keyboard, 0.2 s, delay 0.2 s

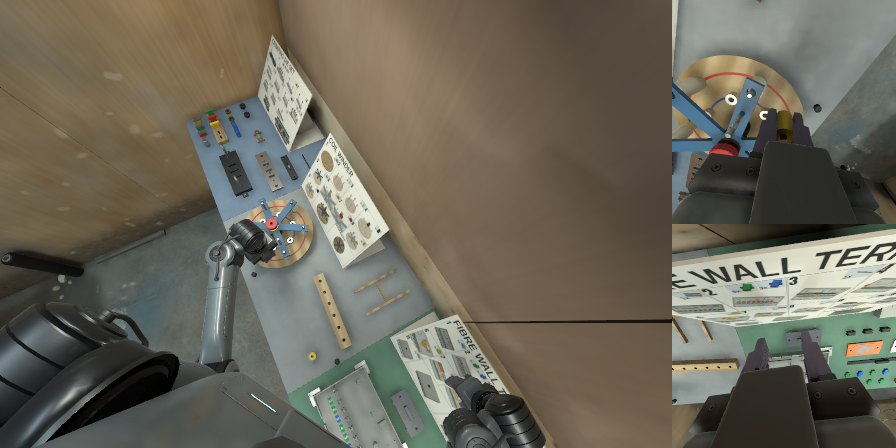R 313 741 -162, 0 100 0, 52 0 -86, 46. L -235 829 218, 1 100 0, -71 0 -70, 22. Base. Head 29 68. Camera 968, 0 93 38, 100 0 0

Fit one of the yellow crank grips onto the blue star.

L> a8 r11 w44 x22
